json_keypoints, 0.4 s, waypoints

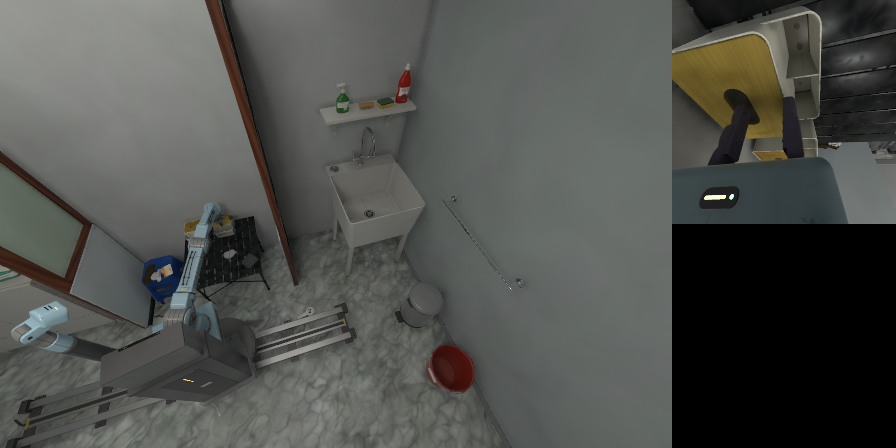R 750 -278 563, 9 1 -100, -98 19 -9, 40. Base. Camera -623 -508 2057, 53 -28 -80, -46 -89 0
{"arm": {"points": [738.6, -279.7, 682.1, 779.1, -284.2, 565.4, 720.7, -272.7, 560.0]}, "base": [0.0, 0.0, 0.000]}

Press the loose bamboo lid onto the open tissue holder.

{"arm": {"points": [736.1, -278.8, 685.7, 776.7, -284.9, 568.1, 711.4, -271.5, 563.9]}, "base": [0.1, 0.2, 0.000]}
